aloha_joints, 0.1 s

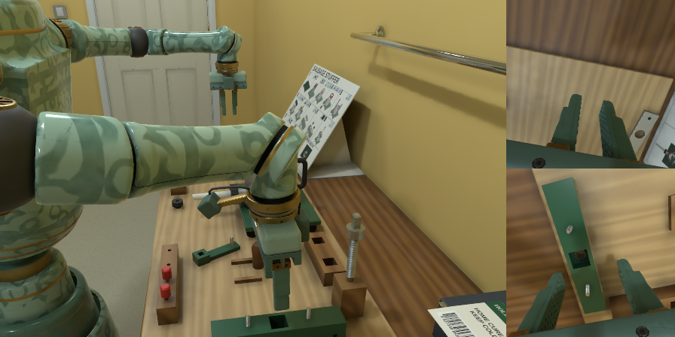R joints 93 61 -96 93 112 -91 60, 512 -374 106, 4 0 -100, 0 100 0, 58. L joints 87 61 -78 88 120 -111 -29, 524 398 159, 1 0 -100, 100 -3 1, 22. Torso joints 296. Base. Camera 412 -822 485, 14 91 -39, 99 -15 -1
[1.521, 1.060, -1.365, 1.532, 2.089, -1.931, -0.514, 0.20, 1.621, 1.071, -1.682, 1.630, 1.955, -1.587, 1.045, 0.53, 0.296, 0.000, 0.000, 0.000]

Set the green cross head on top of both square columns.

[1.521, 1.060, -1.366, 1.532, 2.089, -1.932, -0.514, 0.20, 1.598, 1.055, -1.685, 1.554, 1.983, -1.600, 0.987, 0.53, 0.296, 0.000, 0.000, 0.000]
